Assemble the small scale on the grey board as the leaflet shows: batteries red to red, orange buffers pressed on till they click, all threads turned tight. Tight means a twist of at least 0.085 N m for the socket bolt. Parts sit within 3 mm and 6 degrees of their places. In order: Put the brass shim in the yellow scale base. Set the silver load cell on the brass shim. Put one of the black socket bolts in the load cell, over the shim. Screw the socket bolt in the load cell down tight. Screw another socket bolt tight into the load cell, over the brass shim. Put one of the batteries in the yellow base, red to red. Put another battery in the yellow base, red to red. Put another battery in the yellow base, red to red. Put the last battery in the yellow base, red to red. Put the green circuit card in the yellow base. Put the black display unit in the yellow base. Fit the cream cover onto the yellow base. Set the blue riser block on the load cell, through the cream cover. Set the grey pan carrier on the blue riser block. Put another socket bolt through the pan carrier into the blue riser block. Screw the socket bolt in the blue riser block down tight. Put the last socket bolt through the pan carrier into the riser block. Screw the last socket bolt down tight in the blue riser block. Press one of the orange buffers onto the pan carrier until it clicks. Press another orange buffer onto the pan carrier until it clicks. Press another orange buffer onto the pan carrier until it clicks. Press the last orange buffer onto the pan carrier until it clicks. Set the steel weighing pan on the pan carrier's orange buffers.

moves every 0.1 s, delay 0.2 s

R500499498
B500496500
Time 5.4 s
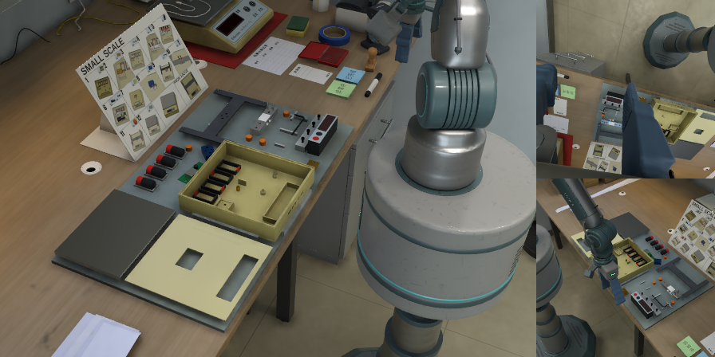C541 R590732629500600499456499410090e590593569

B502485500
B503471499
R502500503 B504458499
B505448499
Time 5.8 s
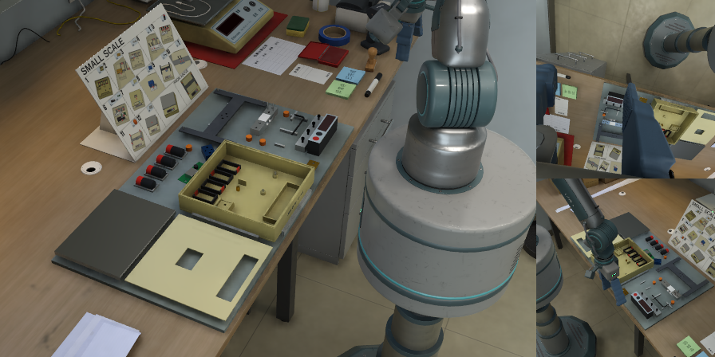C541 R591731634501600499456500410090e592593575

B506443499
B506444499
B506449499
B505457499
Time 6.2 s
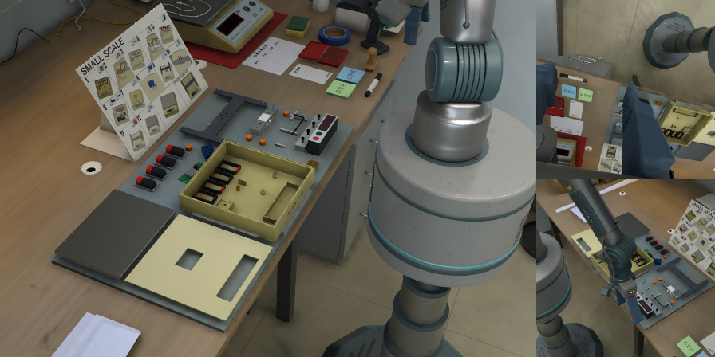C541 R601732657500600499455499411090e601593597

B503470500
B501485500
hold
hold
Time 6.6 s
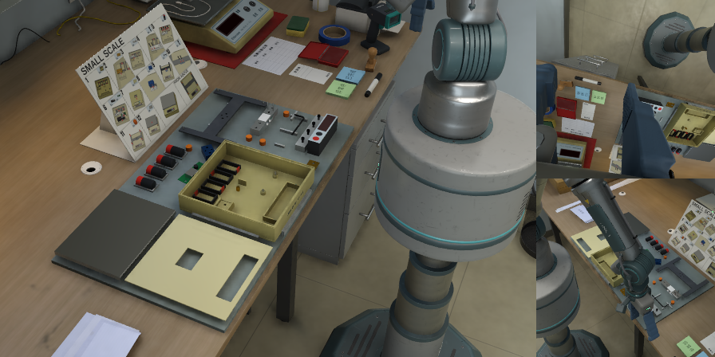C541 R605732670500600499455499411090e605592609

hold
hold
hold
hold
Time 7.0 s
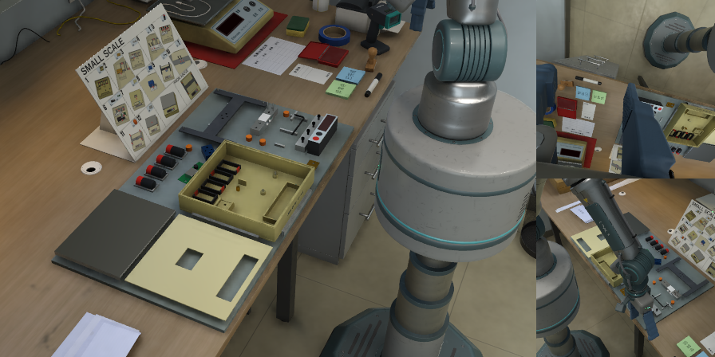C541 R605732669500600499455499411090e605593609

hold
hold
hold
hold
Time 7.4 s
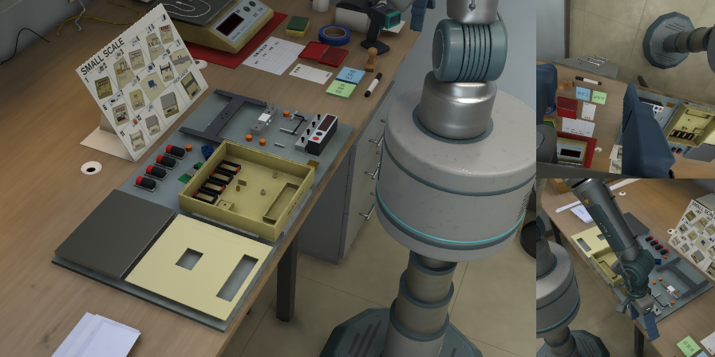C541 R605732669500600499455499411090e605593609

Re500504498
hold
Re500506495
Re500507494
Re500508493
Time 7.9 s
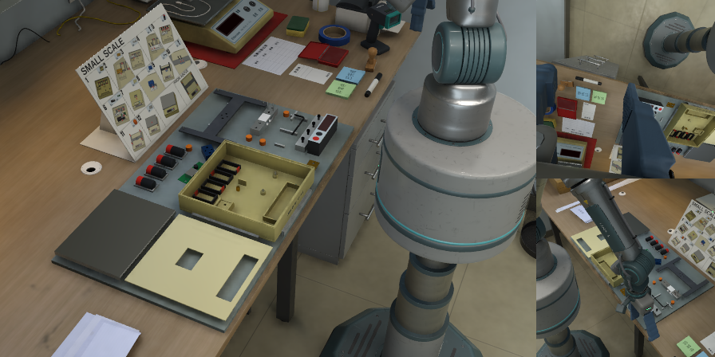C541 R605732669500600499455499411090e605594608

R501497499e500508493
Re500509492
Re500510491
R500498498e500511491
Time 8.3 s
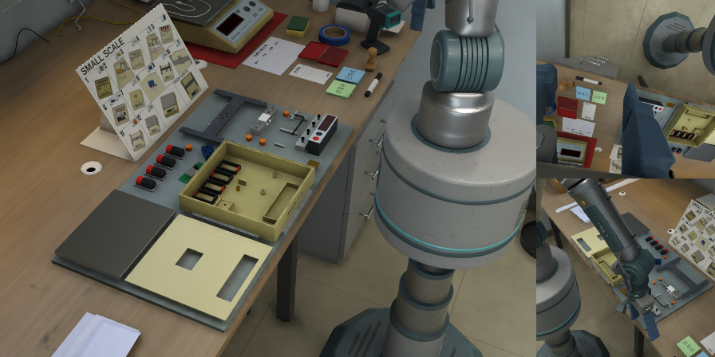C541 R605732669500600499455499411090e605597604

Re500512490
Re500514490
Re500515489
Re500516489
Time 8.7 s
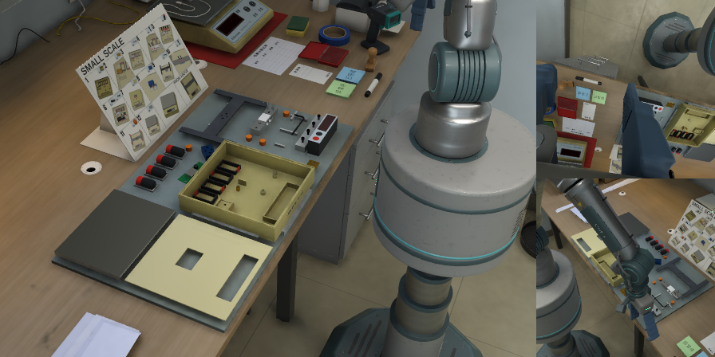C541 R605731669500600499455499411090e605602599

Re500516489
Re500516489
Re500517489
R500499498e500518490
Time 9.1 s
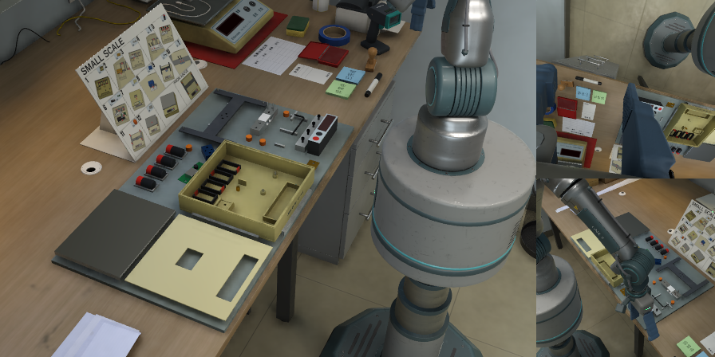C541 R605731669500600499455499411090e605609594

Re500518490
Re500518490
Re500518491
Re500518491
